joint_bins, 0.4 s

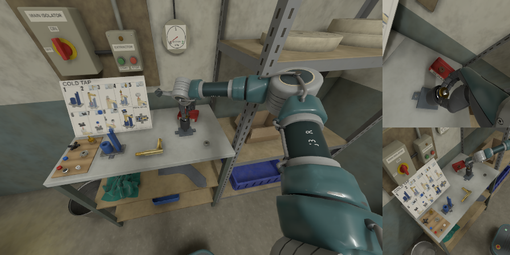R joints 108 36 -114 89 -113 70 -96, 662 -165 118, 0 0 -100, 90 -43 0, 23, tips 16 26 124, 24 64 126, 6 64 125, -10 43 56, -22 42 51. Torso joints 615. Camera 133 -29 523, 71 -23 -67, -31 -95 0

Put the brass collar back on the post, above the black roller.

128 127 128 127 128 128 127 60 128 119 130 129 133 129 128 132 129 128 128 128 128 128 128 128
